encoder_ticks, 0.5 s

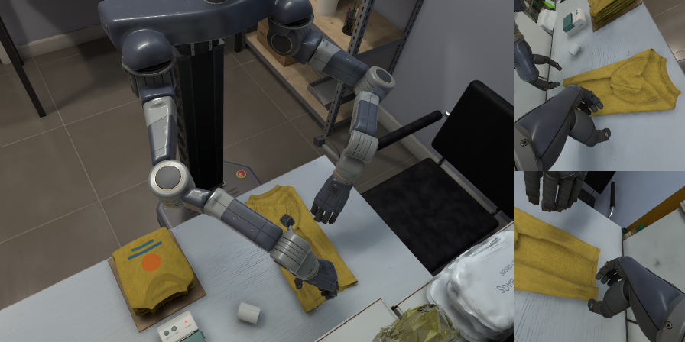R joints 12 79 -80 37 94 -65 -50, 662 -70 84, 1 -16 -99, 37 92 -14, 42, tips 15 18 124, 21 75 125, 4 75 125, -12 76 121, -28 78 109. L joints 34 72 -79 85 80 -78 -22, 497 96 100, -11 24 -96, -34 90 27, 42, tips 14 -18 125, 21 -75 126, 4 -76 125, -13 -76 122, -27 -79 109. Torso joints 505. Base. Camera 875 -441 1070, -48 36 -80, 52 85 7
2185,2950,1139,2472,3122,1313,1478,42,15,18,124,21,75,125,4,75,125,-12,76,121,-28,78,109,2432,2872,1145,3010,2954,1155,1803,42,14,-18,125,21,-75,126,4,-76,125,-13,-76,122,-27,-79,109,505,0,0,2048

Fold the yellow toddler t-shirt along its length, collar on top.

2216,2953,1112,2505,3112,1371,1687,43,15,18,124,21,76,125,4,75,125,-12,76,121,-28,78,109,2393,2867,1193,2874,2936,1222,1867,42,15,-19,125,21,-75,126,4,-76,125,-13,-76,122,-28,-78,109,504,0,0,2048
